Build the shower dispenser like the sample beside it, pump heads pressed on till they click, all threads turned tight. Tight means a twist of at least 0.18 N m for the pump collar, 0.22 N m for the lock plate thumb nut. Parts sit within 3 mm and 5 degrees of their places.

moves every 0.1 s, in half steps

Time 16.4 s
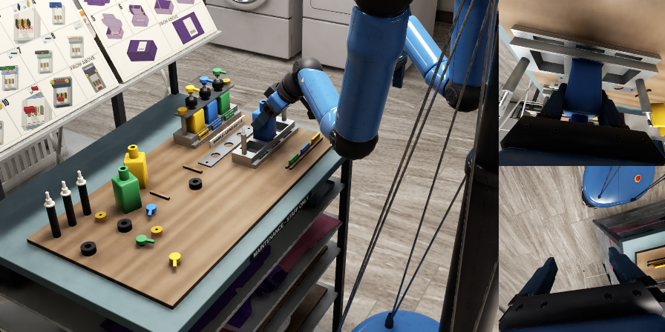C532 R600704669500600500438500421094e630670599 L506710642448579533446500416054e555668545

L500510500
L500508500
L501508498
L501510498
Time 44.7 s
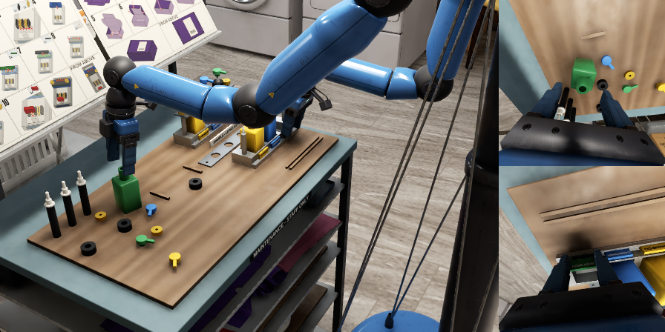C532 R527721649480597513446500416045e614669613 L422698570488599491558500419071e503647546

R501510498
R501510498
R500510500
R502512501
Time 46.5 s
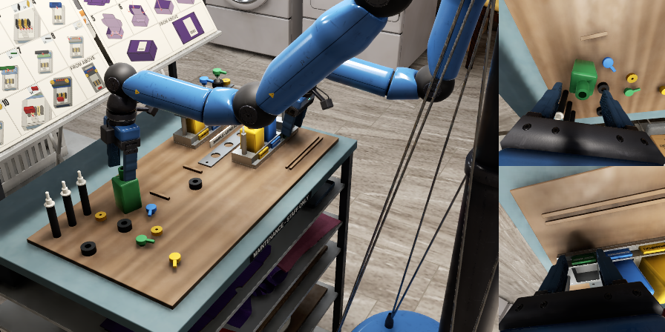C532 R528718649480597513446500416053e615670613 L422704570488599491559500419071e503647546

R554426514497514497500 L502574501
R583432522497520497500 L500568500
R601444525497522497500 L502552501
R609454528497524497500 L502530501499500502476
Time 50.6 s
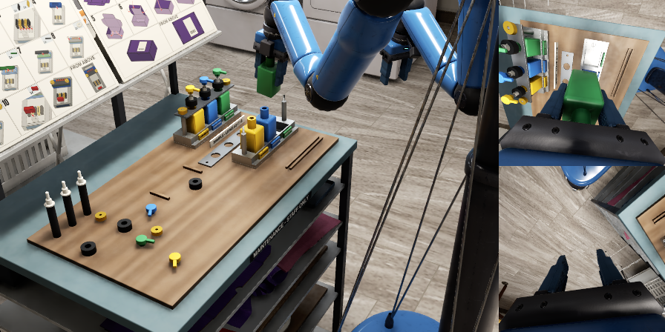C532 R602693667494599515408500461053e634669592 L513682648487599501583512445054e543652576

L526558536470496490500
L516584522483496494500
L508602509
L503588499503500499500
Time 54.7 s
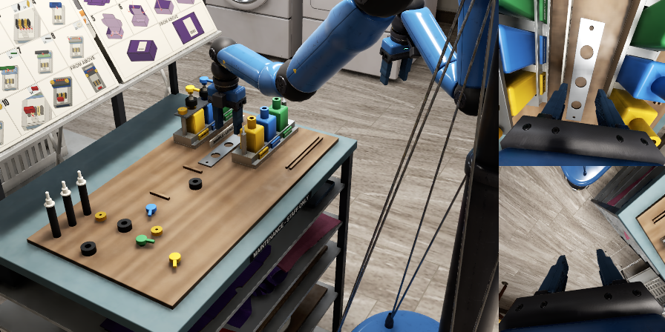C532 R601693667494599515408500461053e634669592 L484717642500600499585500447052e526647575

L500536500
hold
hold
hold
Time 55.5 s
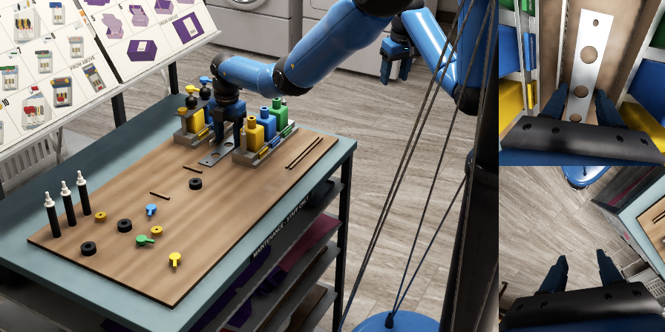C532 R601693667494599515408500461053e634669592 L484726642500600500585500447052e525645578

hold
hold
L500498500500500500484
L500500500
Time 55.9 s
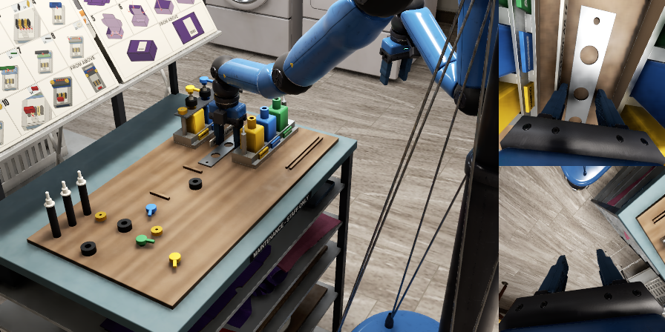C532 R601693667494599515408500461053e634669592 L484728642500600500585500447052e525644578

hold
L500502500
hold
hold
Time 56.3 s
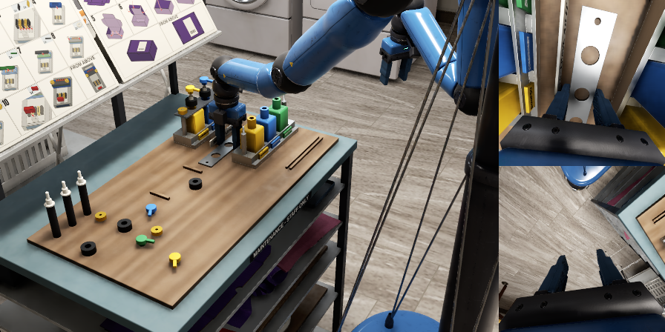C532 R601693667494599515408500461053e634669592 L483728642500600500585500447044e525644578

hold
hold
L504466499500500500490
L509430499
L520402498
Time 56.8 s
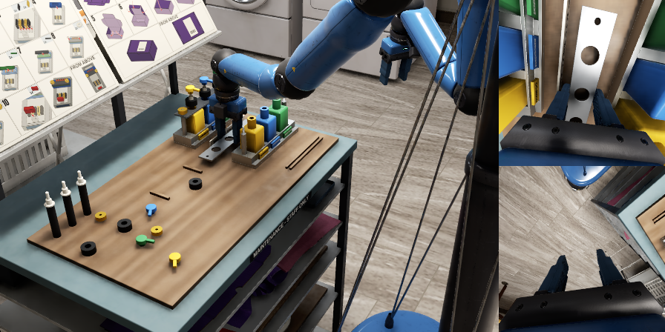C532 R601693667494599515408500461053e634669592 L484721642500600500585500447044e527647575

L532388498
L540384499
L551392498
L575424498
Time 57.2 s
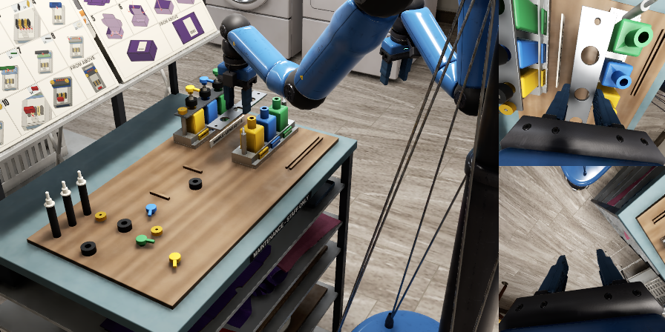C532 R601693667494599515408500461053e634669592 L491700641499600500585501447044e532651573

L592460497
L577496498500502500500
L549520499
L523522499
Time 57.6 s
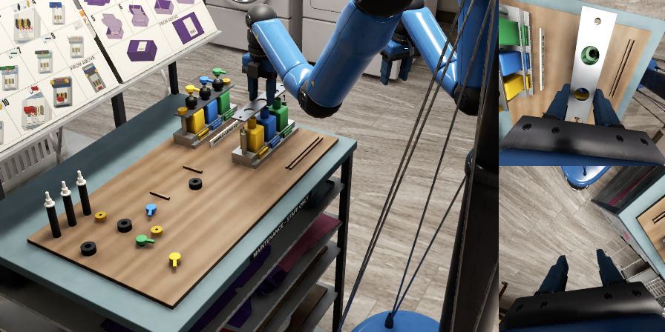C532 R602693667494599515408500461053e634669592 L508694641499600500584501446044e540656570

L506514500
hold
hold
hold
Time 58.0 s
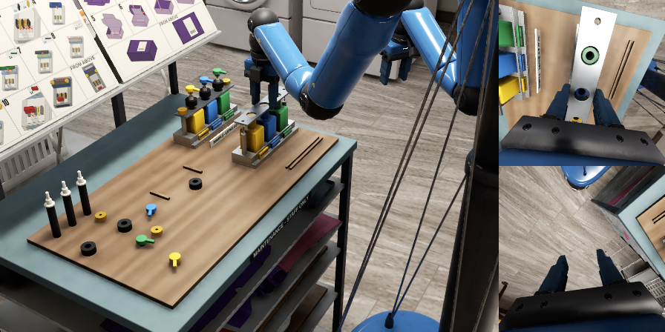C532 R601693667494599515408500461053e634669592 L509696641500600500584500446044e540656569

hold
hold
hold
L501504498
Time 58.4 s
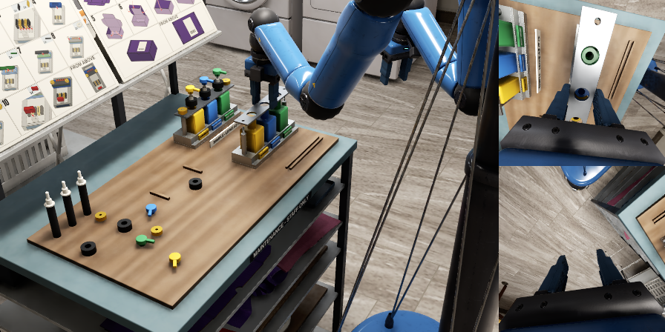C532 R601693667494599515408500461053e634669592 L509696641499600500584501446044e540656569

L501508498
L501510498
L500510500
L500510500
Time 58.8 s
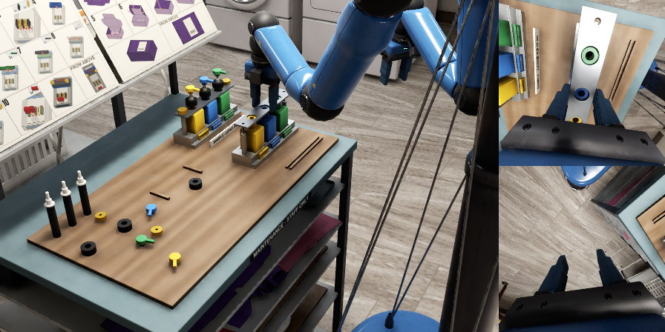C532 R601693667494599515408500461053e634669592 L509699641499600500584501446044e540656569

L500510500
L500510500
L500510500
L501508498
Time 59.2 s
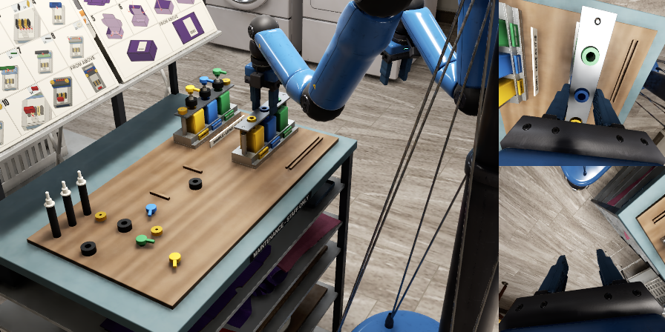C532 R601693667494599515408500461053e634669592 L509701641499600500584501446044e541657568

L501508498
L500510500
L500510500
L500510500
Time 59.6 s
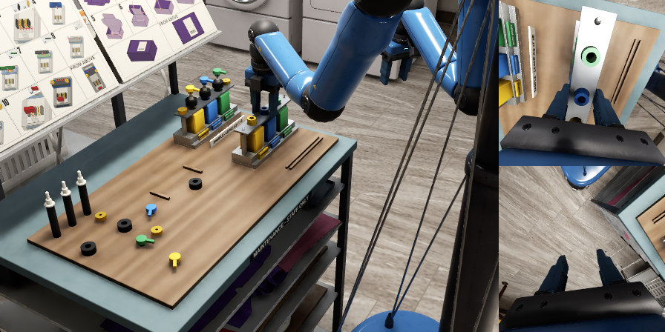C532 R601693667494599515408500461053e634669592 L509703641499600500584501446044e541657568

L500510500
hold
hold
L501502498501500498510
hold
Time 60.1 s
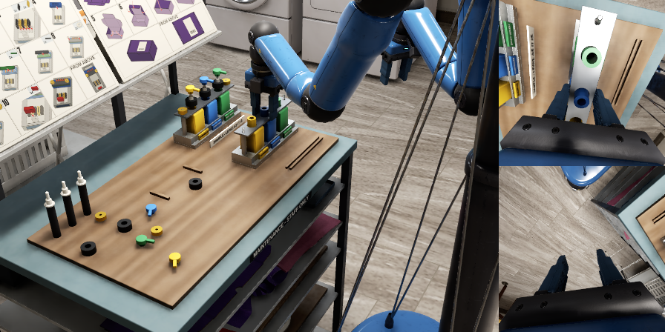C532 R601693667494599515408500461053e634669592 L509705641500600500584500446044e541657568

hold
L500502500500500500500
hold
hold
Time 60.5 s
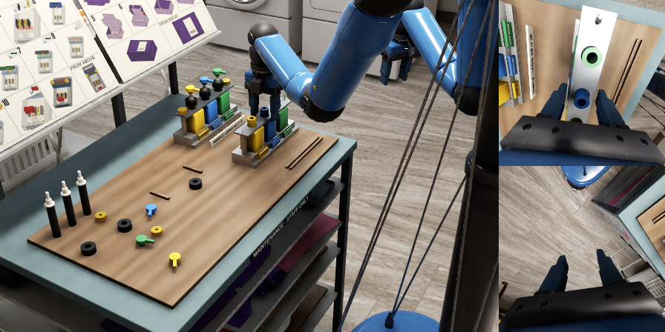C532 R601693667494599515408500461053e634669592 L509705641500600500584500446054e541657568

L502494501
L501468498
L495438496500502500488
L470426477503508503500
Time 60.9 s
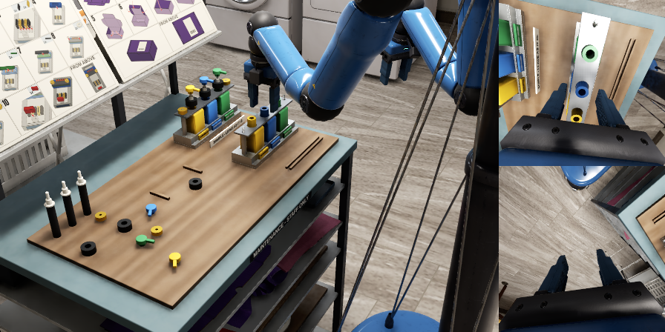C532 R601693667494599515408500461053e634669592 L508696640500600501583501445051e540656569

L444432454506516508500
L421456433505524510500
L407482425501528509500
L404502421496528507500
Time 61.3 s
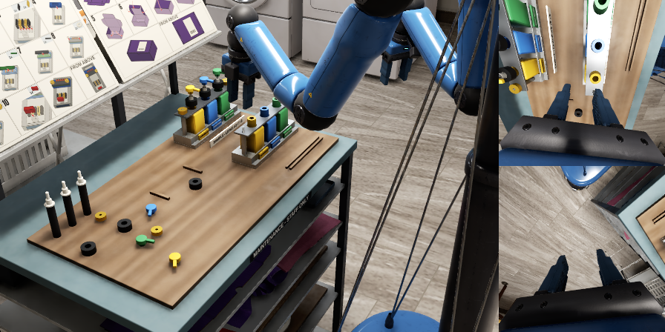C532 R601693667494599515408500461053e634669592 L490688626494600504572508431042e536659562

L406512422491528503500
L407520425491528503500
L407524425494526506500
L407526425496526507500
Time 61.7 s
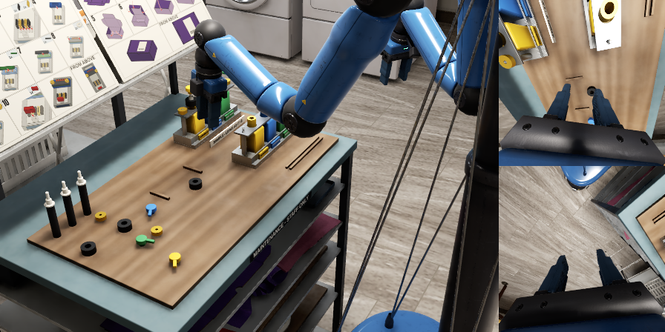C532 R601693667494599515408500461053e634669592 L470693609491600500556505417042e529659556

L407528425497528508500
L407528425497528509500
L409530425497528509500
L409530425496526507500
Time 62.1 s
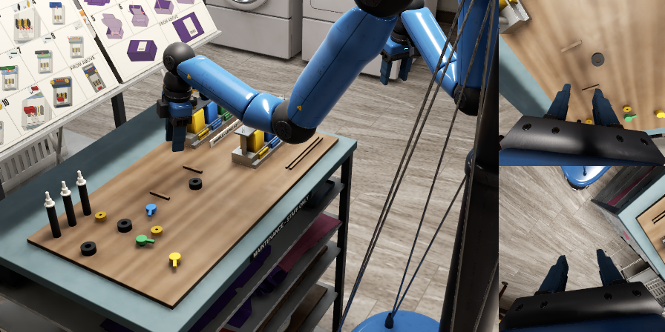C532 R601693667494599515408500461053e634669592 L449699592486599501537506407042e524659549

L409530425496526507500
L408530427495528509500
L408532427495528509500
L409534425495526509500
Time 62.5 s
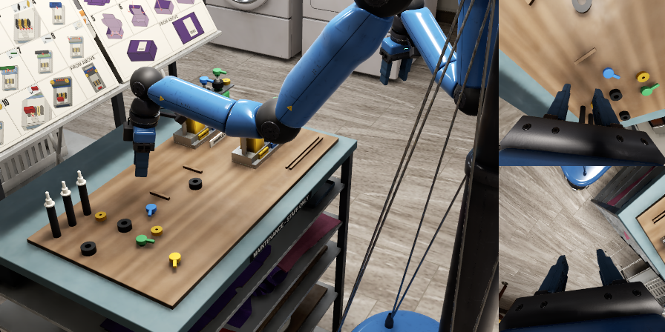C532 R601693667494599515408500461053e634669592 L429707576481598501517504401042e515656545

L408534427495526509500
L410538430496526507500
L417542434496524507500
L442546453496516507500
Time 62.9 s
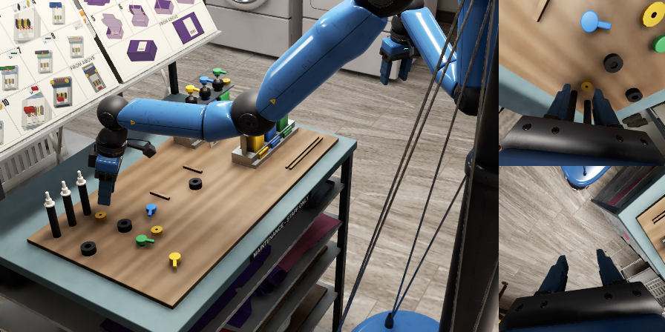C532 R601693667494599515408500461053e634669592 L411716561477597501498501400042e502648540

L468546477497508503500
L487528494499504502500
L497506501
hold
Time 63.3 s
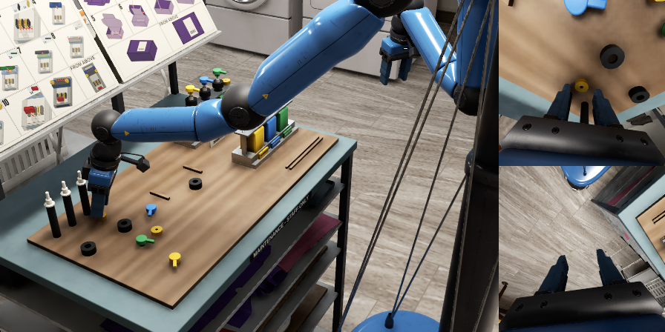C532 R601693667494599515408500461053e634669592 L408721559476597501495500400042e498644539

hold
hold
hold
L500516500
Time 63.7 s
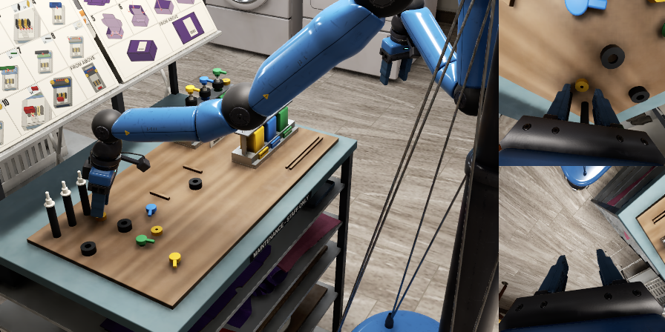C532 R601693667494599515408500461053e634669592 L408721559475597501496500400042e498644539

L502528501
L502526501
L502520501
hold
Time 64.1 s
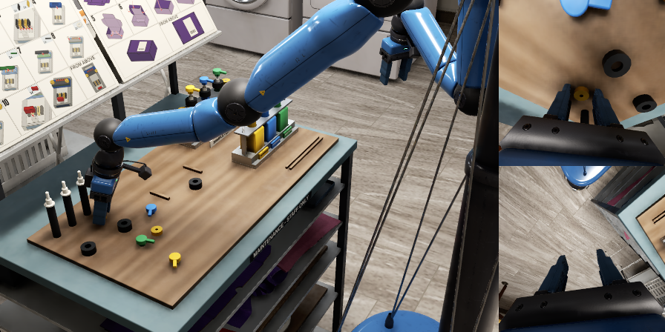C532 R601693667494599515408500461053e634669592 L408727559476597501496500400042e496642540

L500502500
hold
L500500500500500500475
hold
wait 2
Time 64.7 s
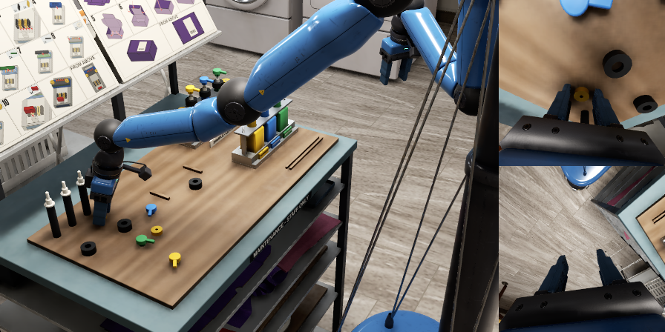C532 R601693667494599515408500461053e634669592 L408727559475597501496500400036e495642540

hold
hold
hold
hold
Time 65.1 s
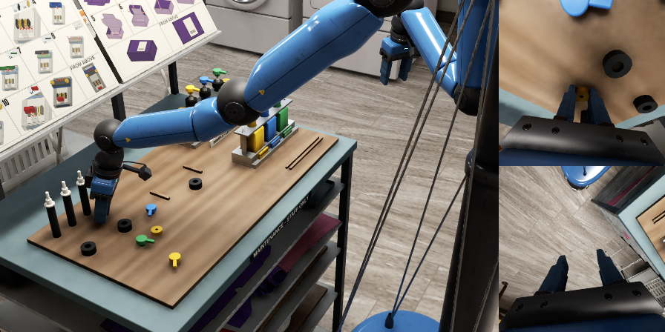C532 R601693667494599515408500461053e634669592 L408727559475597501496500400024e495642540

L508472507500500500490
L520444515
L547438530
L571446547
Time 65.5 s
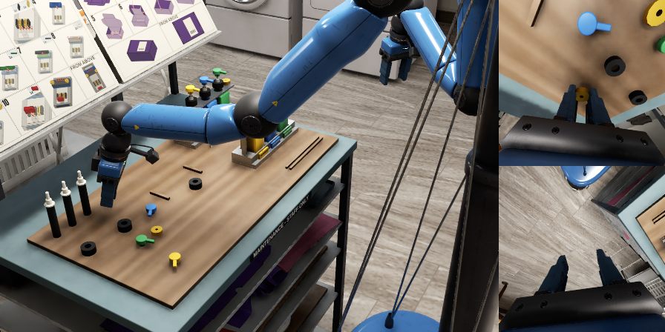C532 R601693667494599515408501461053e634669592 L415716564475597501496500400024e504650540

L587452556
L591458562
L592462565
L592464565
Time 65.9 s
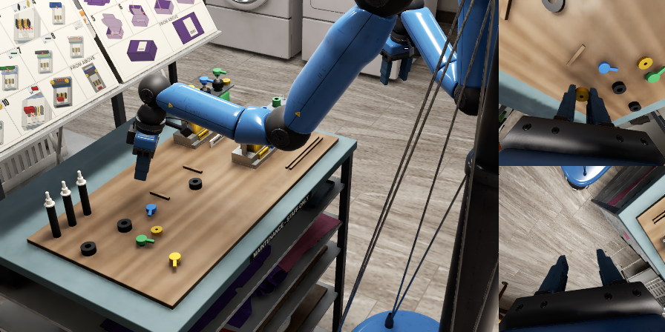C532 R601693667494599515408500461053e634669592 L435707577475597501496500400024e520659542

L595464563
L597466564
L596466566
L596468566
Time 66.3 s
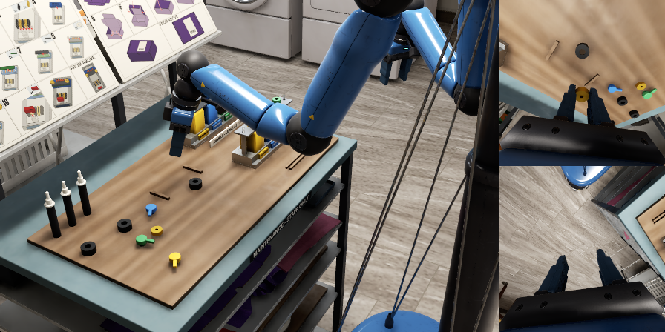C532 R601693667494599515408500461053e634669592 L455699591475597501496500400024e531663544

L596470566
L596472566
L596472566
L598474567
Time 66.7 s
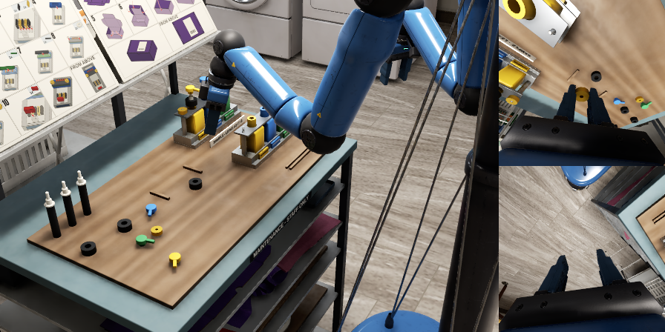C532 R601693667494599515408501461053e634669592 L476693605475597501496500400024e539665547

L598480567
L594488565
L570506549
L540526526
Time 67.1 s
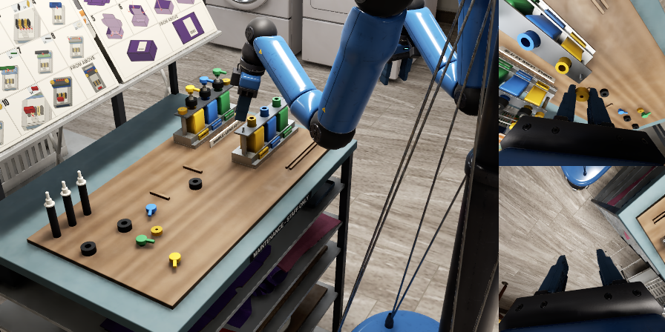C532 R602693667494599515408500461053e634669592 L494693617475597501496500400024e544665552

L516528510
L503516503
L498506499500500500500
hold
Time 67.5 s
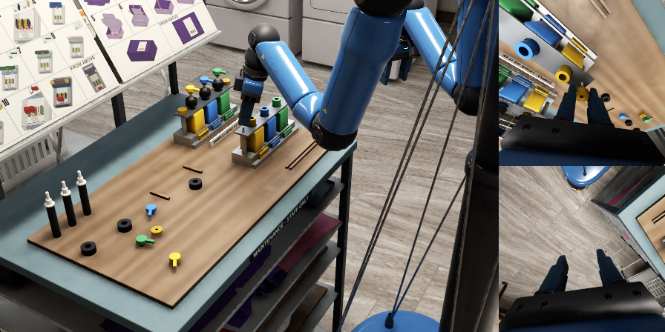C532 R601693667494599515408500461053e634669592 L495696618475597501496500400024e545665551

hold
hold
hold
L500504500
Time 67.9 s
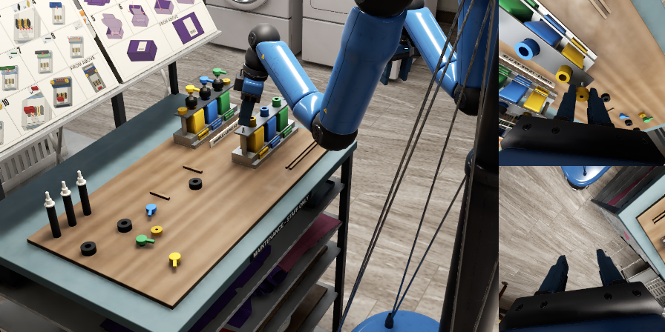C532 R601693667494599515408500461053e634669592 L495696618475597501496500400024e545665551

L500510500
L500512500
L500510500
L500508500
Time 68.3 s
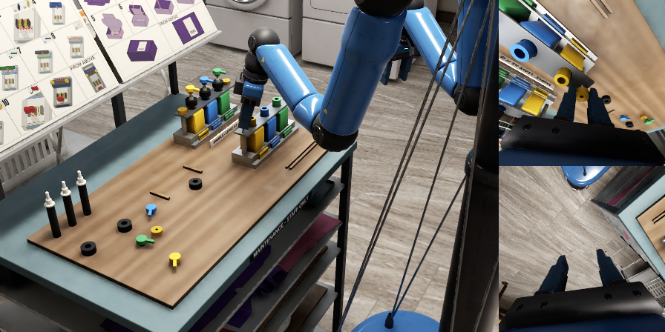C532 R601693667494599515408500461053e634669592 L495698618475597501496500400024e545665550

L500508500
L500512500
L500512500
L500510500
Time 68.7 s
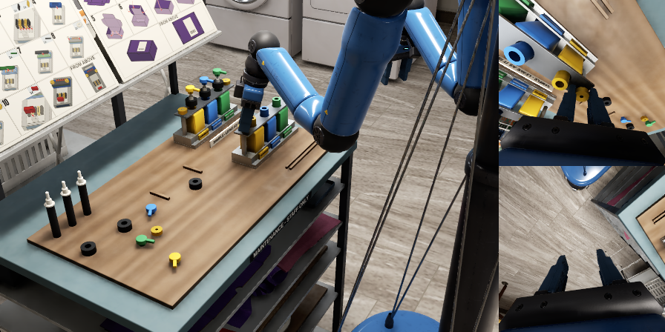C532 R601693667494599515408500461053e634669592 L495701618475597501496500400024e546666550

L500508500
hold
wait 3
L499500502
hold
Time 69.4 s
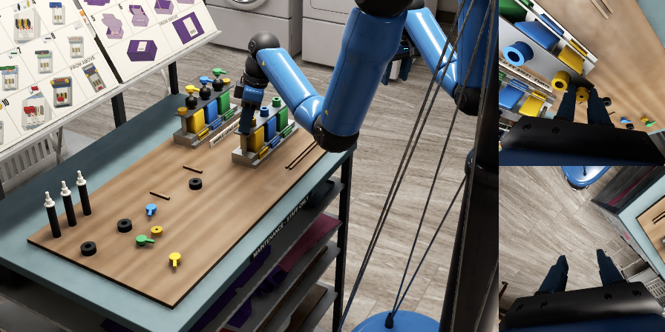C532 R601693667494599515408500461053e634669592 L495701618475597501496500400024e546666550

hold
hold
L500500500
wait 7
L500500500500500500510
hold
hold
hold
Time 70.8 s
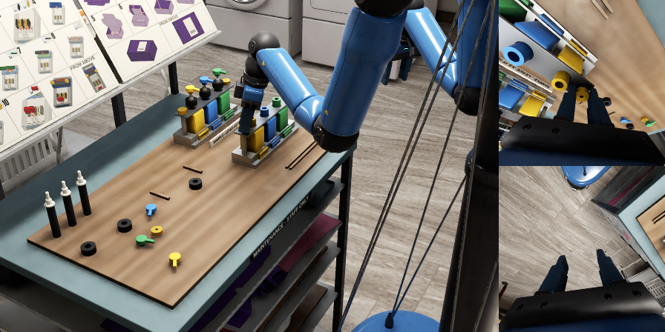C532 R601693667494599515408500461053e634669592 L495701618475597501496500400024e546666550

hold
hold
L500500500500498500500
L500500500503468492500
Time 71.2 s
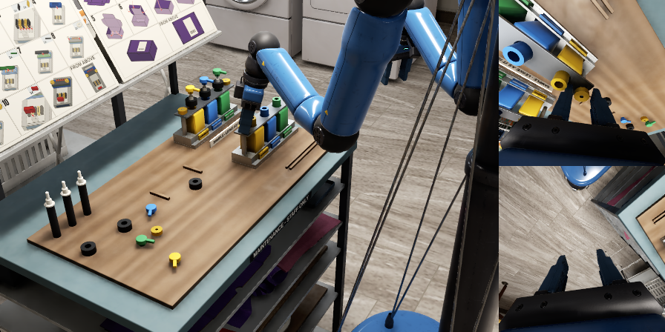C532 R601693667494599515408500461053e634669592 L495701618475597501496500400034e546666550

L498500499503428484500
L498502499504404480500
L500502500509398480500
L500502500514396484500
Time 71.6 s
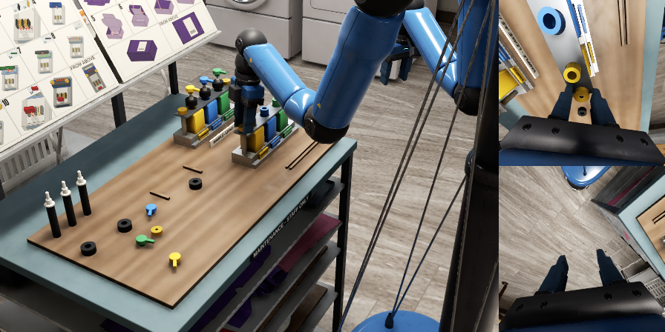C532 R601693667494599515408500461053e634669592 L495702618491599494557500418034e541663555

L500502500515396486500
L501502498513396492500
L501500498508398496482
L503498499503428499500
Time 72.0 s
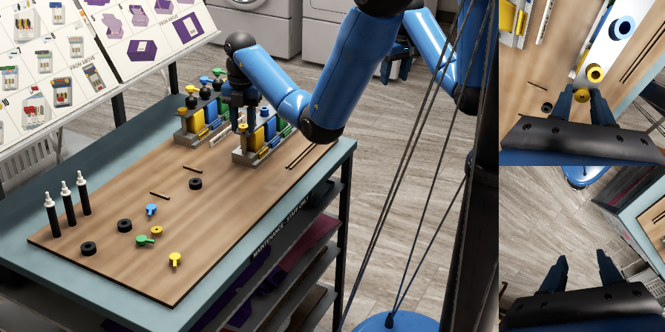C532 R601693667494599515408500461053e634669592 L495702618500600500598500482034e539663554

L500498500500470500500
hold
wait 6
L501500503
hold
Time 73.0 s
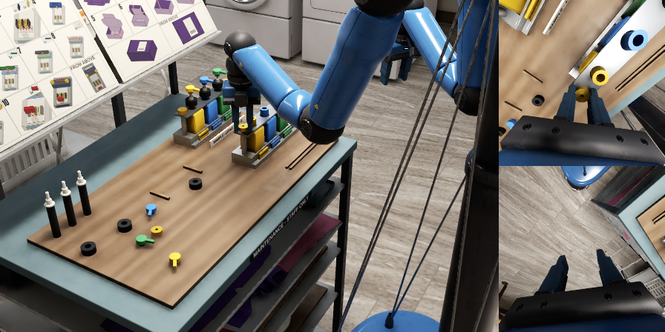C532 R601693667494599515408500461053e634669592 L495702617500600500600500496024e539663554

hold
hold
L501500503500546500500
L501502503500592500500
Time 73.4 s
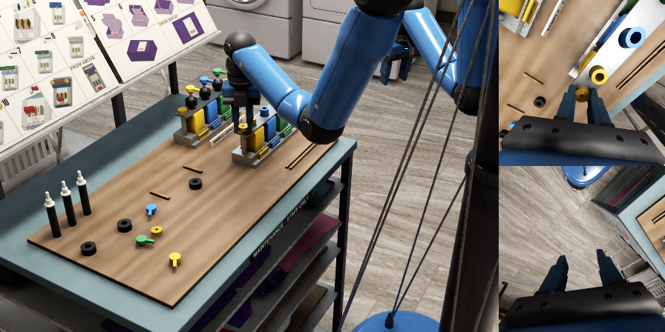C532 R601693667494599515408500461053e634669592 L495702617500600500598500482024e539663554

L501502503500608500500
L501502503500610500500
L501502503500610500500
L501502503500610500500
